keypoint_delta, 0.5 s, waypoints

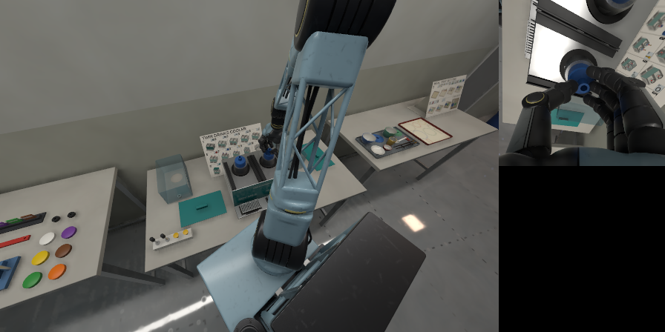R 116 683 672, -7 99 9, -64 -12 76, 18, tips 0 -18 175, 30 16 176, 0 23 178, -30 14 176. Base. Camera 993, 0 78 63, 100 0 0

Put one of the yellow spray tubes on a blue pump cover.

R501500499508502490488497514t500490501i500510502m500505500r500512502 B500500500
